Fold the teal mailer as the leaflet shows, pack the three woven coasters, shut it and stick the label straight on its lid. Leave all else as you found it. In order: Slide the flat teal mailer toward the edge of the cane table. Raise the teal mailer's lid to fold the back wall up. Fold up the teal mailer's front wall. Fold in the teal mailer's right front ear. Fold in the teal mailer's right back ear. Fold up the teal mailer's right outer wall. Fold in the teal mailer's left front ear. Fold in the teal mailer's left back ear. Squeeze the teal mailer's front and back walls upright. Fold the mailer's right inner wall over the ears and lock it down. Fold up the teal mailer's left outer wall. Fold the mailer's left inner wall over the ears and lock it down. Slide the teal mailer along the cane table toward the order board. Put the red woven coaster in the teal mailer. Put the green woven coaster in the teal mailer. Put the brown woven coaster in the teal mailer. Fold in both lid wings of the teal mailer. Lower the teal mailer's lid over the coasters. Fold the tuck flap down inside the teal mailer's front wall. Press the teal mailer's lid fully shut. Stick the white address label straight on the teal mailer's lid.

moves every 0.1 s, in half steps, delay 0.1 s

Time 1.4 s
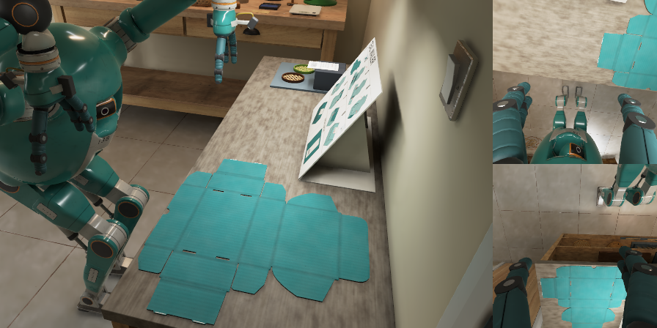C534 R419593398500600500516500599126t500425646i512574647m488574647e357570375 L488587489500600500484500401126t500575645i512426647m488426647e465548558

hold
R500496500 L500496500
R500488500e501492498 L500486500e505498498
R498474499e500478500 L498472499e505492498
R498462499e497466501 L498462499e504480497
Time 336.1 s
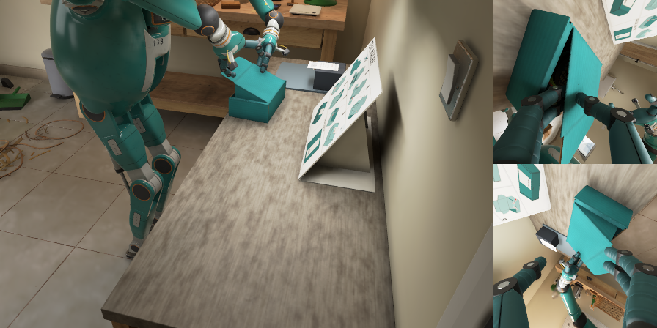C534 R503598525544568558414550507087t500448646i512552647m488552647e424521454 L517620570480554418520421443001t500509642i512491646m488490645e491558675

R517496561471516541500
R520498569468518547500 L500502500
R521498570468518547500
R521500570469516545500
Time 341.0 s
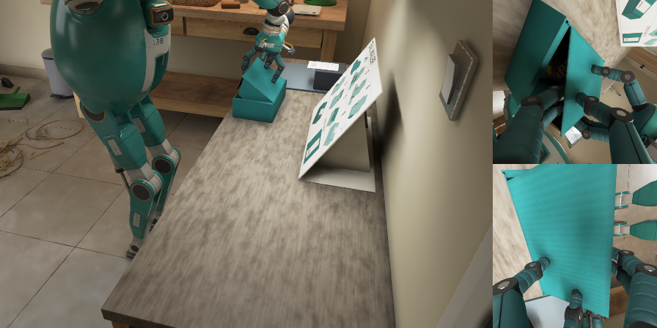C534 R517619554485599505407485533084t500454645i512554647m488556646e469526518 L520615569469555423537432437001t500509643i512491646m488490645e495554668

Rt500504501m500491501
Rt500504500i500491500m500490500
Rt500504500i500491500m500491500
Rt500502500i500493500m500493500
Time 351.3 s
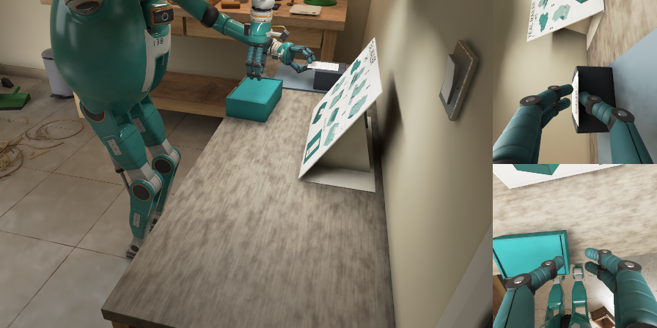C534 R512601514500600500465500406030t500476645i512523647m488523647e452513481 L565622603571507430495600505006t500512645i512491647m488488646e462602685

Lt500496500i500505500m500505500
Lt500496500i500503500m500505500
Lt500495500i500501499m500505500
Lt500494497i500506497m500503498
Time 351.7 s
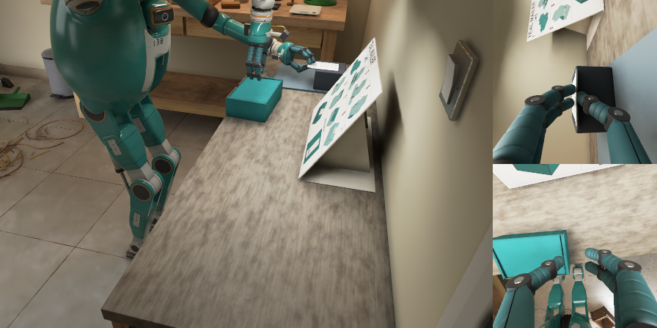C534 R512601514500600500465500406030t500476645i512523647m488523647e452513481 L565622603571507430495600505000t500509646i512494647m488493647e462602685

Lt500487493i500513494m500509495
Lt500480487i500520490m500515491
Lt500480488
Lt500479488i500519490
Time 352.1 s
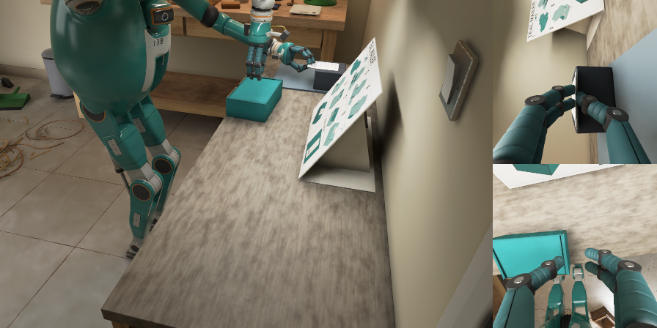C534 R512601514500600500465500406030t500476645i512523647m488523647e452513481 L565622603571507430495600505000t500507645i512495647m488495645e462602685

hold
L496500503
L486500504m500514493
L476498507
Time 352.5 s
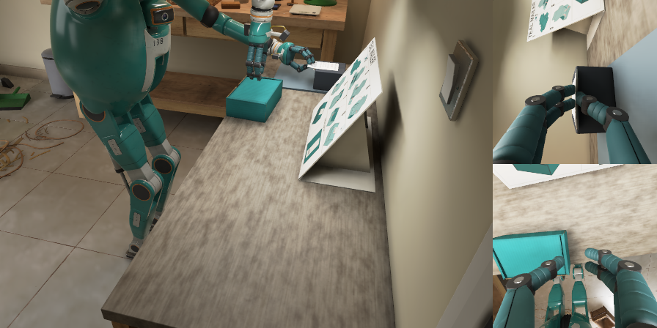C534 R512601514500600500465500406030t500476645i512523647m488523647e452513481 L565622603571507430495600505000t500507645i512495646m488495645e462602686

L468496508
L468496508
L472498505
L476498507
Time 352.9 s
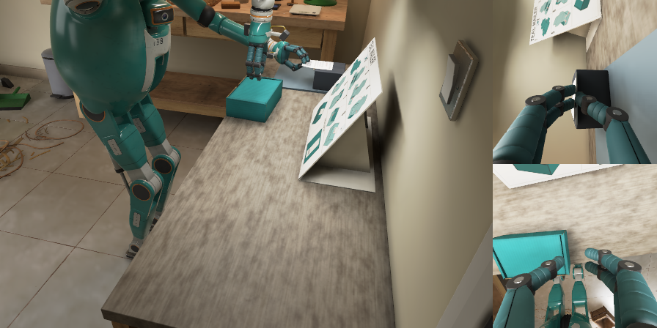C534 R512601514500600500465500406030t500476645i512523647m488523647e452513481 L559622605571507430495600505000t500507644i512495646m488495646e457603689

L476498507
L479496505
L485498503
hold
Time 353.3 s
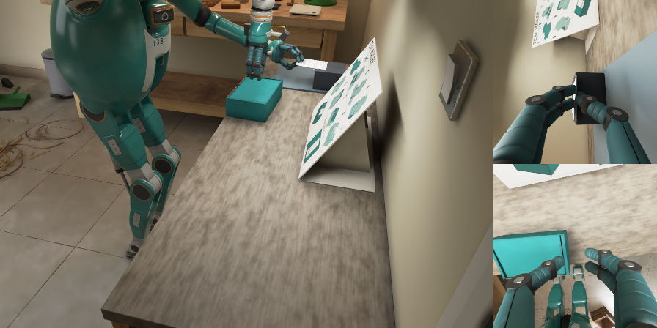C534 R512601514500600500465500406030t500476645i512523647m488523647e452513481 L554621606571507430495600505000t500507644i512495646m488495646e452604692

hold
hold
L479474493505502512500
L456448485512502524500
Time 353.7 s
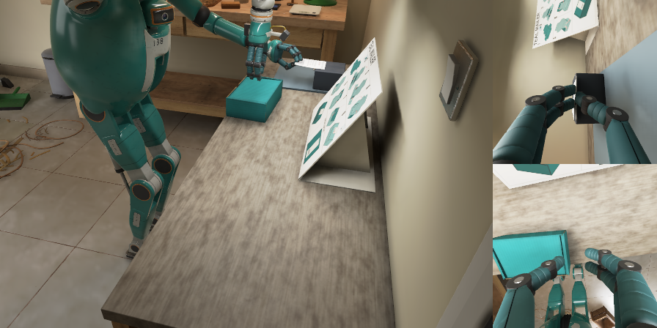C534 R512601514500600500465500406030t500476645i512523647m488523647e452513481 L554621607571507430495600505000t500507644i512495646m488495646e452604692

L444444473513502527500
L444456461513502527500
L448464449510502524500e541434508
L452468442508500518500e542456493
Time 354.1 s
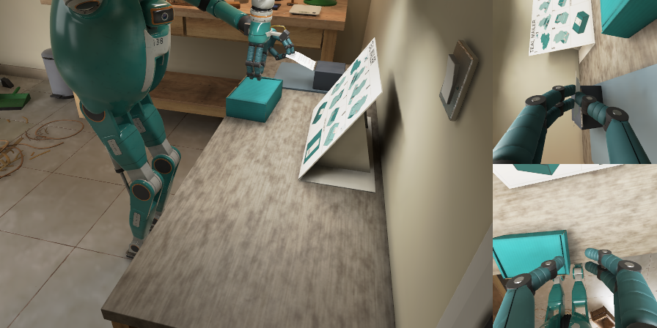C534 R512601514500600500465500406030t500476645i512523647m488523647e452513481 L543612601567526431477596514000t500507644i512495646m488495646e458586701

L451474440507500517500e539478482
L452476438506502514500e537494474
L454478434502502513500e537508465
L454484433502502510500
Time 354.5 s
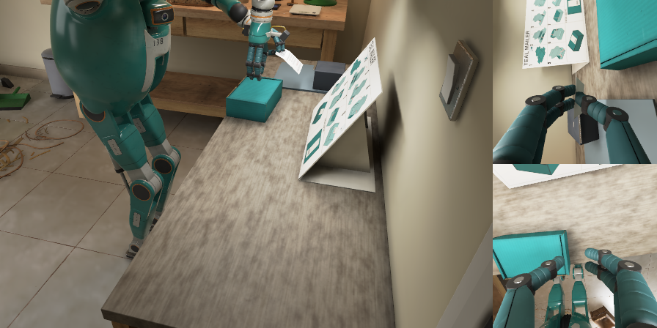C534 R512601514500600500465500406030t500476645i512523647m488523647e452513481 L532606588563538432465592519000t500507644i512495646m488495646e466581697

L455488431502502510500
L455488431500502509500
L455490431498500508500
L454494433496500507500
